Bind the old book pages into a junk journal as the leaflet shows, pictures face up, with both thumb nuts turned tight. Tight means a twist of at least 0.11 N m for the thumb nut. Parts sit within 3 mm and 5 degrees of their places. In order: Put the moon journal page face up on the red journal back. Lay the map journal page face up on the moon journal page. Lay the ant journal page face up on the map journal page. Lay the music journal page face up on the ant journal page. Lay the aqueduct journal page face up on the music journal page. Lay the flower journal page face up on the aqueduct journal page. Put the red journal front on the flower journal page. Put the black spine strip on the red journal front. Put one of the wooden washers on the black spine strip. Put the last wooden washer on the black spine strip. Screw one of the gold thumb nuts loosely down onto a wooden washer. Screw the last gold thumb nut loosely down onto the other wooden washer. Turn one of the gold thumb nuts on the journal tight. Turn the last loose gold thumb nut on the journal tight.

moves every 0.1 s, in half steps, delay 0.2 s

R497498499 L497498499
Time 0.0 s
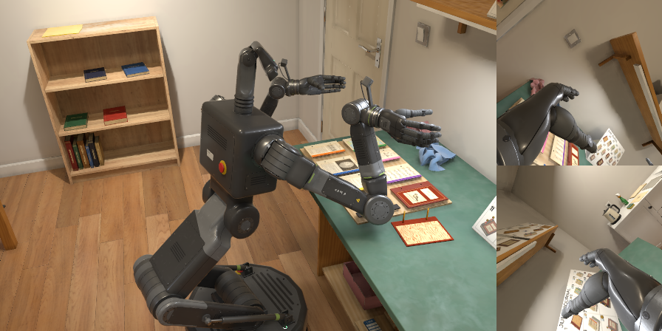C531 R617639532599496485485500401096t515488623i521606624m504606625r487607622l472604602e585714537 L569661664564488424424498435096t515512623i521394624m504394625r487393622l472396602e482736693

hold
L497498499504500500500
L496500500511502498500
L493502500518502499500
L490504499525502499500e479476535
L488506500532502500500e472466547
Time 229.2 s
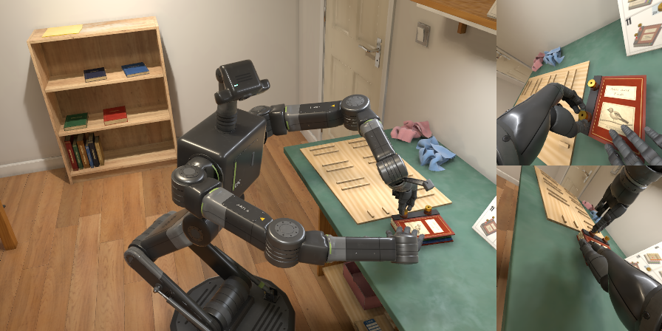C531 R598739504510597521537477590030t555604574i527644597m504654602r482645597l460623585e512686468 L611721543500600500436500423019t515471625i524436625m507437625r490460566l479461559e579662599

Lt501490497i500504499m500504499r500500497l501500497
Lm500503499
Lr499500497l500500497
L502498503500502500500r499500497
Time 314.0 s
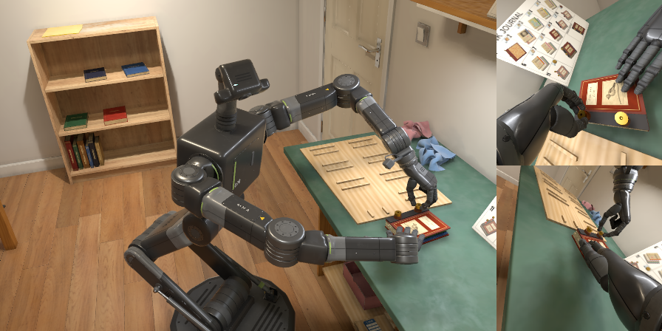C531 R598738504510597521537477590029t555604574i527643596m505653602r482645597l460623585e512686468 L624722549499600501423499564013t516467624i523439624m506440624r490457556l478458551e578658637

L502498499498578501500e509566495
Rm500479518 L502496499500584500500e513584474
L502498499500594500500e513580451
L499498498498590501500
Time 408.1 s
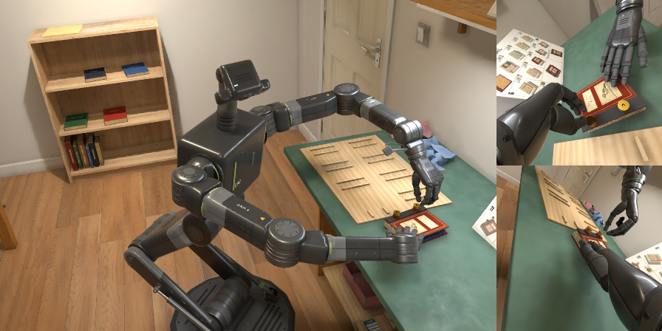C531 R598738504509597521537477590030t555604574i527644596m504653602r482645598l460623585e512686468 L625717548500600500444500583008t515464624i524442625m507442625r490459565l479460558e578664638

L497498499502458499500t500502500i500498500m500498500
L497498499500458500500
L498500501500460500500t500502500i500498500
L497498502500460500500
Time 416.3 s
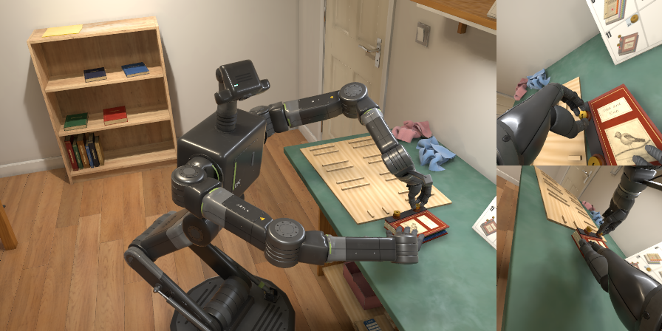C531 R598738504510597521537477590030t555604574i527644597m504653602r482645598l460623585e512687468 L623722550500600501413500451012t516469624i525442625m506444624r490457556l478458551e580656613

Rm499478518 L501498497497512499500
Lt494486495i497510496
L499498498
hold
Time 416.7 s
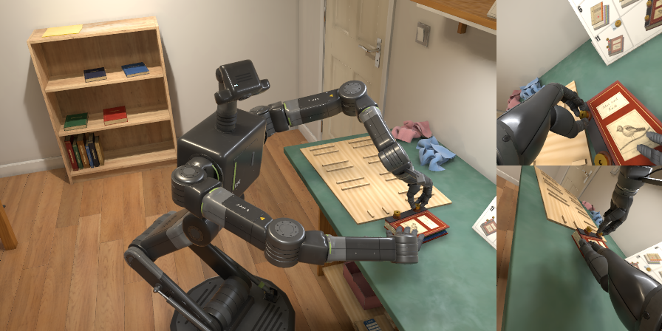C531 R598738504510597521537477590030t555604574i527644597m504653602r482645598l460623585e512687468 L623722550500600500408500462012t517469624i525441625m506445625r490457556l478458551e580656616

Lt499485495i498513496m500504499
hold
Lt504487497
Rm500478518 Lt502494499i498506498m500501499
Lt499500500i499499500m500499500
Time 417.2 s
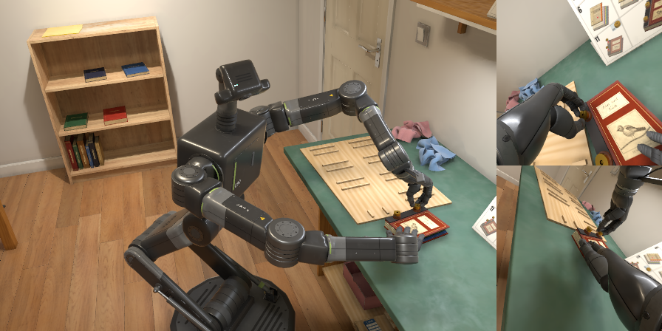C531 R598738504510597521537477590030t555604574i527644597m504653602r482645598l460623585e512687468 L623722551500600500408500462008t510467623i525442626m506446625r490457556l478458551e580656616

Lt500501500i499499500m500498500
Lt500501500i500498500m500498500
Lt500502500i500498500m500497500
Lt500503500i500497500m500497500
Rm500479519 Lt502507500i500493499m500488500r500501504l500502503
Lt504506501m500486500l500501503
Lt504503501r500502507l501502506
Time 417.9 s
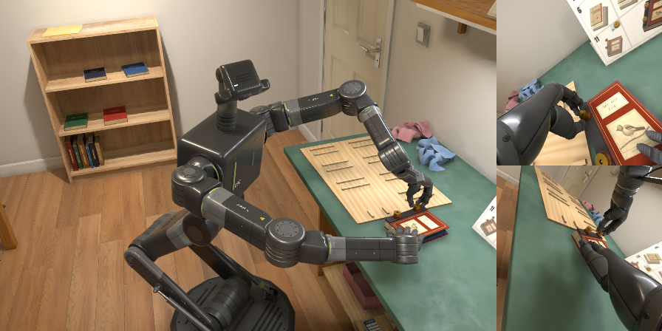C531 R598738504510597521537477590030t555604574i527644597m504653602r482645598l460623585e512687468 L623722550500600500407500462015t509470623i524438626m506442625r490457556l478458551e580656616

Rm500479519 Lt503500501m500497500l501501503
Rm500480518 Lt502499500m500502500r500500504l500500502
Lr500500502l500500502
Lt501500500r500500502
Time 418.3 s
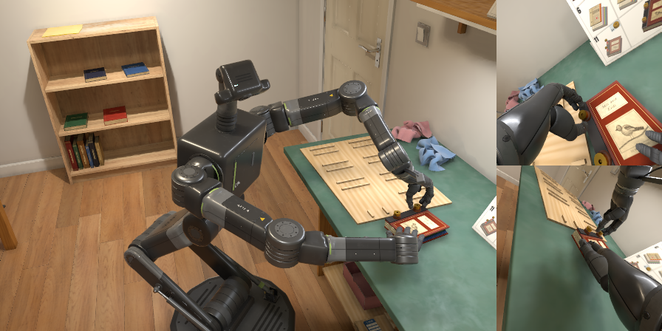C531 R598739504510597521537477590030t555604574i527644596m504654602r482645597l460623585e511687467 L623722550500600500407500462030t513475624i524432625m506429625r490459562l479460556e580656616

hold
Ri500500499 Lr500500502l500500501
Rm499480517
Ri500499500 L500498500
L502500499t500498500i499502500m500502500l501501501
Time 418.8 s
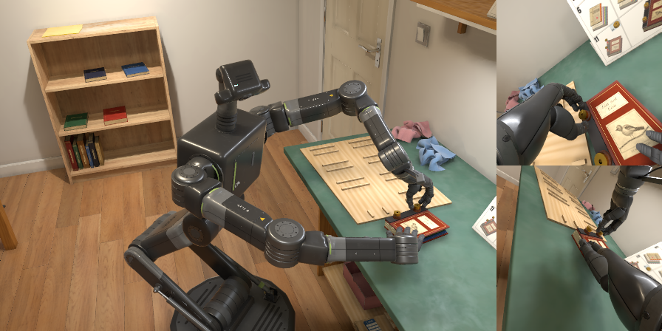C531 R598739504510597521537477590030t555604574i527644596m505654602r482645597l460623585e511687467 L623722550500600500407500462028t515475624i524432625m506432625r490459565l478460558e580656616

Ri500500501m500478518 Lt500496500i499504500m500504500
Lt500496500
Rr501500500 Lt500496500i500504500m500504500
Lt500501500i500504500m500504500
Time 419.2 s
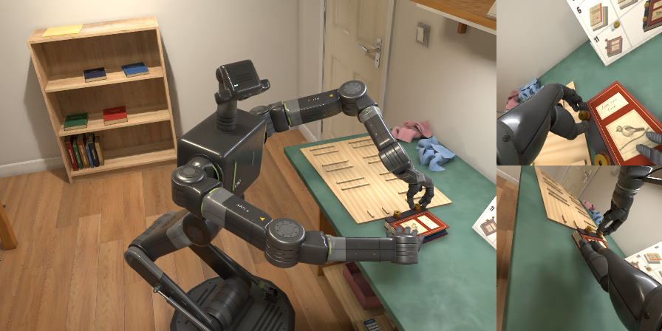C531 R598739504510597521537477590030t555604574i527644596m504654601r482645597l460623585e512686468 L623722550500600500408500462023t515472624i523434625m506434625r490459566l479461559e580656615

Rm500478518 L500498500i500504500
Li500504500m500504500
Rr499500500 Li500504500m500504500
Rm500477519 Li500504500
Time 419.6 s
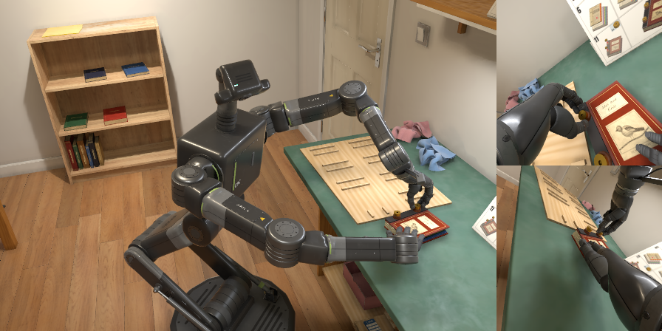C531 R598739504510597521537477590030t555604574i527644596m504653602r483645597l460623585e512686468 L623722550500600500407500462019t515472624i523438625m506438625r490459566l479461559e580656615

Li500505500m500504500
L497498499501502502500t500498500i500501500m501500500
L497498499501512502500t501488497i499505498m500504498r500500498l500500499
Rm500477519 L497498499500526500500t502477493i498509495m500508495r500500497l500500497e499496519
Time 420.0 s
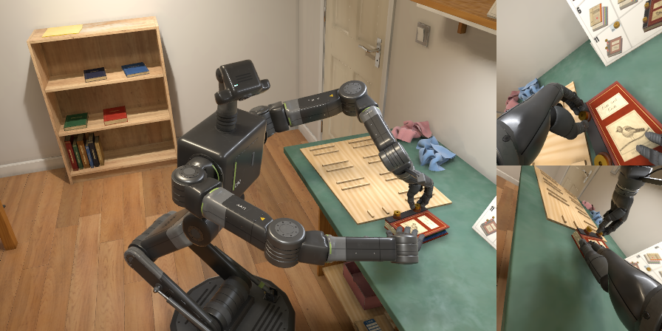C531 R598739504510597521537477590030t555604574i527644597m504653602r482645597l460623585e512686468 L624722550500600500407500462016t515473624i524442626m506442625r490459566l479461559e580656615

L499498498499540498500t503472490i497514494m499512494l501500497
Rm500477520 L500498500500548500500t503474490r500500497
L500498500500546500500t502482494i498512496m499508497r500500497l501499497
L499498498500536500500
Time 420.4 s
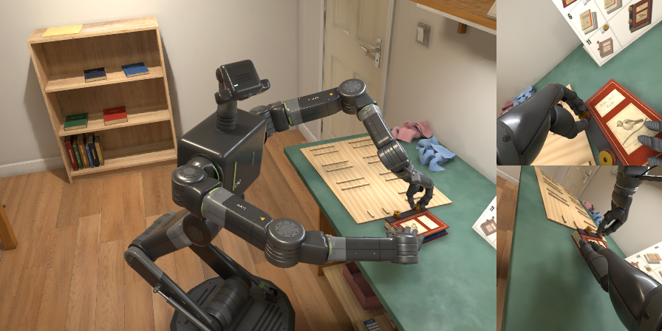C531 R598738504510597521537477590030t555604574i527644597m504653602r482645597l460623585e512686468 L623722550500600500403500477012t515469624i524441625m506443624r490459564l479461557e580655619

L499498498499520498500t500483495m500505498r500500497e498496513
Lt500481494i498514495m500505497r500500497l500500498
L499498498500502500500t499479492i498515494m500506497l500500498
L499498498t500476491i497516494m500508496r500499497
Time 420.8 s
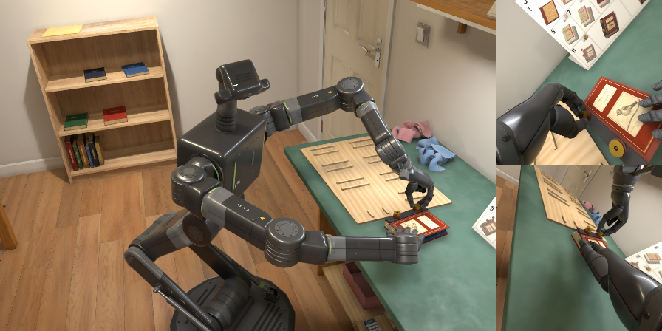C531 R598738504510597521537477590030t555604574i527644597m505653602r482645597l460623585e511686468 L624722550500600500400500502011t517469624i524441626m505445624r490460561l479460554e579656626

Rm499477519 Lt500475490l500499499
Ll500499499
Lt500475490i497516493r499499499
Lt500487496i498509497m500504498
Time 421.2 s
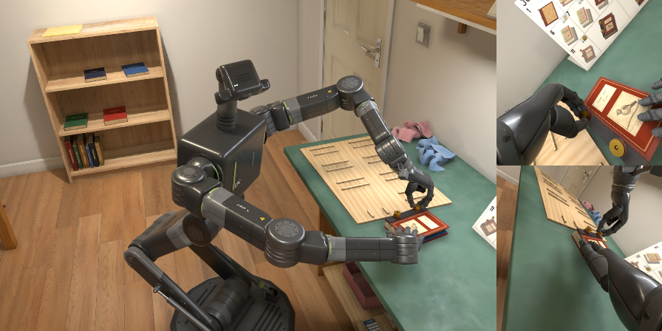C531 R598738504510597521537477590030t555604574i527644597m504653602r482645597l460623585e511687468 L624722550500600500400500503011t516469624i524441626m506445624r490459557l479460552e579655626

L499498498t500501500i500501500m500501500r500500501l500501501
Lt500501500i499499500m500499500r501501501
Lt500501500i500498500m500498500
Lt500501500i500498500m500497500
Lt500502500i500497500m500497500
Rm500478518 Lt499507500i500493500m500490500r500500502l500500502
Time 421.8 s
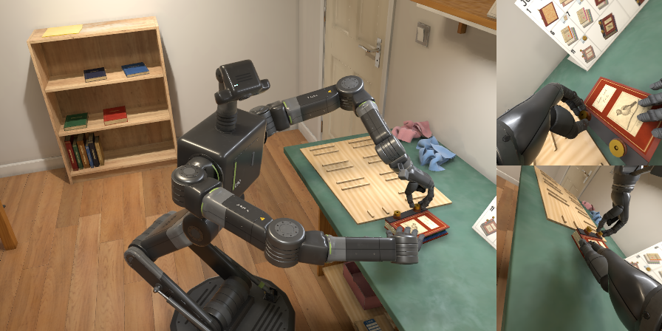C531 R598738504510597521537477590030t555604574i527644597m504653602r482645597l460623585e511687468 L624722550500600500400500503016t516471624i524439626m506443624r491459558l478460552e579655626

Lt499505500m500490500l500500503
Lt499502500r499499504
Lm500497501r499500504
Lr499500504l500500502
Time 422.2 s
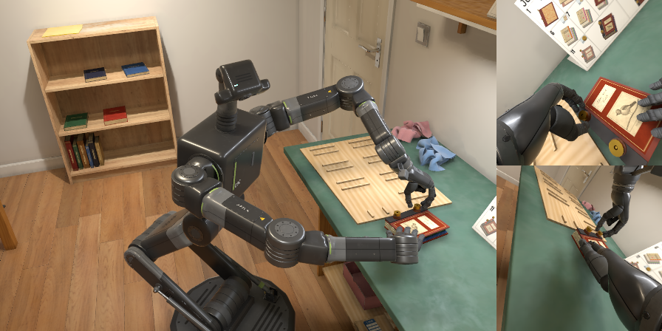C531 R598738504510597521537477590030t555604574i527644597m504653602r482645597l460623585e511687468 L624722550500600500400500503029t516476624i524432626m506433624r491459560l478460555e579655626

Lr500500502
Lt500499500r500500502
Lr500500502l501500502
hold
L500496500r500501501
L497482499l500500501
